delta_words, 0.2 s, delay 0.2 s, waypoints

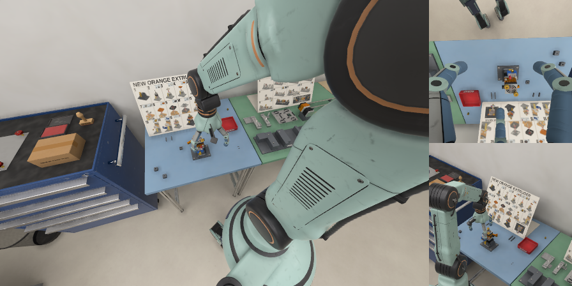R -23 461 342, 0 100 1, -96 0 28, 122, tips 0 -70 147, 60 34 147, -60 34 147. Base. Camera 678, 0 82 58, 100 0 0

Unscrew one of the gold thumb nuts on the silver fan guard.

R left 7 down 11 away 13 cw 41 close 28t500510500i485491500m515491500 B500500500
